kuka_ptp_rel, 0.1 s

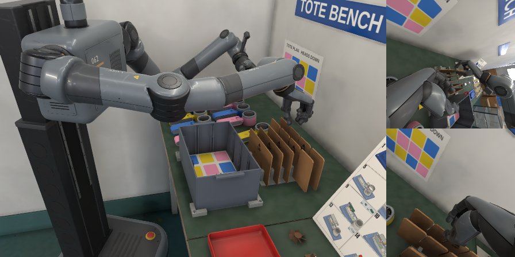R joints 80 15 -59 46 -120 54 -160, 702 129 945, 5 3 -100, 89 45 6, 17, tips 16 30 124, 25 64 124, 6 63 124, -13 40 66. L joints 13 28 27 106 92 -96 67, 531 278 1027, -15 -99 -3, -82 11 56, 24, tips 17 -27 124, 25 -67 125, 6 -67 125, -13 -40 66. Torso joints 622. Base. Camera 564 -768 1403, -19 84 -50, 98 22 -1

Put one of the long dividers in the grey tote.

R: PTP_REL {A1 -0.04, A2 -0.01, A3 -0.01, A4 0.02, A5 -0.11, A6 -0.23, A7 0.07}
R: GRIP(16.6)
L: PTP_REL {A1 0.02, A2 0.01, A3 0.00, A4 -0.06, A5 0.00, A6 0.00, A7 -0.03}
L: GRIP(23.4)
